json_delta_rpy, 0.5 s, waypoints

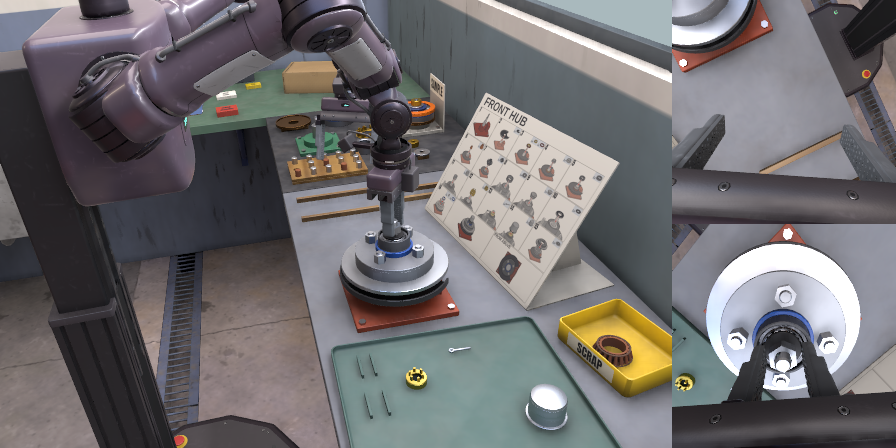R 459 -112 157, 0 0 -100, 63 78 0, 33. L 434 143 189, -18 -30 -94, -84 54 0, 110. Base. Camera 199 -1010 705, 15 85 -50, 98 -21 -7

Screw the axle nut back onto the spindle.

{"right": {"position": {"x": 0.9, "y": -0.6, "z": -0.6}, "rotation": {"roll": 0.2, "pitch": 0.1, "yaw": 0.8}, "grip": 0.14}, "left": {"position": {"x": 0.2, "y": -0.1, "z": -0.1}}}
